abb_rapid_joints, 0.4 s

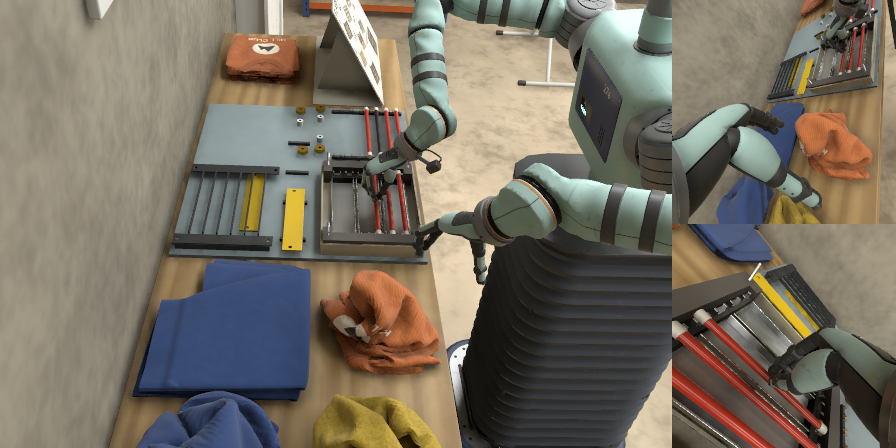R joints 93 41 -109 114 59 -78 137, 460 -77 58, 0 0 -100, 100 0 0, 0, tips 13 35 105, 20 44 106, 6 43 105. L joints 80 114 -76 127 126 -49 -1, 392 333 261, 0 0 -100, -77 64 0, 81, tips 13 10 103, 18 -89 104, 3 -90 105. Torso joints 264. Base. Camera 600 1022 927, -4 -75 -66, -100 1 5
T_ROB_R: MoveAbsJ [92.5,41.2,-108.5,114.0,58.6,-78.2,137.4], vmax, fine, tool0;
T_ROB_R: g_MoveTo 0.0;
T_ROB_R: Set_thumb [12.8,34.8,104.8];
T_ROB_R: Set_index [20.2,44.2,105.7];
T_ROB_R: Set_middle [5.6,43.3,105.5];
T_ROB_L: MoveAbsJ [79.7,113.7,-76.3,126.9,126.1,-48.8,-1.3], vmax, fine, tool0;
T_ROB_L: g_MoveTo 80.6;
T_ROB_L: Set_thumb [12.7,10.4,103.3];
T_ROB_L: Set_index [17.8,-89.1,104.3];
T_ROB_L: Set_middle [3.4,-89.5,105.2];
Set_torso [263.5];
Set_base [0.0,0.0,0.0];

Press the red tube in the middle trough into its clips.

T_ROB_R: MoveAbsJ [90.7,40.2,-108.8,112.4,56.9,-77.7,137.4], vmax, fine, tool0;
T_ROB_R: Set_thumb [15.1,58.4,93.4];
T_ROB_R: Set_index [17.2,32.2,99.8];
T_ROB_R: Set_middle [4.3,32.2,98.9];
T_ROB_L: MoveAbsJ [79.7,113.4,-76.3,126.6,126.1,-49.0,-1.2], vmax, fine, tool0;
Set_base [0.2,0.0,0.0];
